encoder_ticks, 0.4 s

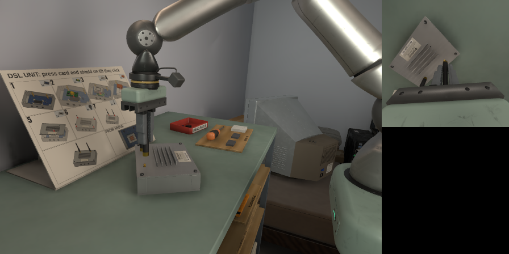R joints 12 39 43 93 -30 59 -138, 563 167 124, 0 0 -100, 3 100 0, 14. Torso joints 475. Base. Camera 228 651 322, 39 -88 -28, -91 -42 4
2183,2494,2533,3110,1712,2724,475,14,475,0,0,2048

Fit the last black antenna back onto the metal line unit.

2188,2510,2537,3109,1692,2717,424,0,475,0,0,2048
